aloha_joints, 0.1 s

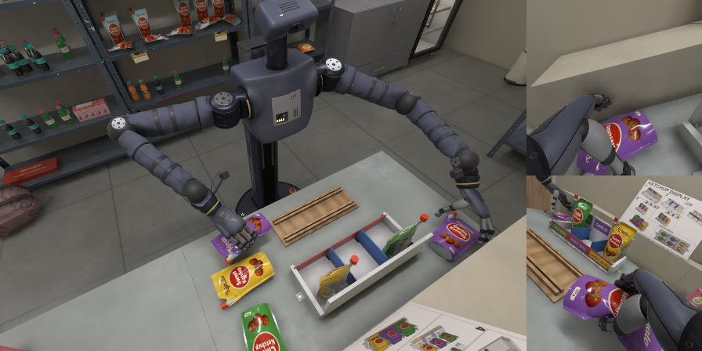R joints 77 103 -101 130 83 -19 10, 398 -329 905, 14 29 -95, 93 28 22, 53, tips 19 13 125, 21 82 126, 4 80 126, -13 86 122, -27 98 106. L joints 68 46 -71 66 80 -39 30, 727 289 895, 12 -43 -90, -99 -12 -7, 96, tips 15 20 119, 21 -113 120, 4 -113 122, -13 -114 117, -27 -108 99. Torso joints 663. Base. Camera 806 -442 1658, -60 28 -75, 47 88 -5
[1.194, 0.801, -1.242, 1.143, 1.391, -0.678, 0.523, 1.00, 0.015, 0.020, 0.119, 0.021, -0.113, 0.120, 0.004, -0.113, 0.122, -0.013, -0.114, 0.117, -0.027, -0.108, 0.099, 1.342, 1.803, -1.757, 2.267, 1.446, -0.328, 0.178, 0.56, 0.019, 0.013, 0.125, 0.021, 0.082, 0.126, 0.004, 0.080, 0.126, -0.013, 0.086, 0.122, -0.027, 0.098, 0.106, 0.663, 0.000, 0.000, 0.000]

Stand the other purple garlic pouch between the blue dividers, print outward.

[1.193, 0.802, -1.242, 1.144, 1.392, -0.677, 0.522, 1.00, 0.015, 0.020, 0.119, 0.021, -0.113, 0.120, 0.004, -0.114, 0.122, -0.013, -0.114, 0.117, -0.028, -0.111, 0.097, 1.364, 1.742, -1.729, 2.307, 1.243, -0.351, 0.272, 0.40, 0.020, 0.021, 0.125, 0.021, 0.078, 0.126, 0.004, 0.077, 0.125, -0.013, 0.086, 0.122, -0.028, 0.099, 0.105, 0.663, 0.000, 0.000, 0.000]
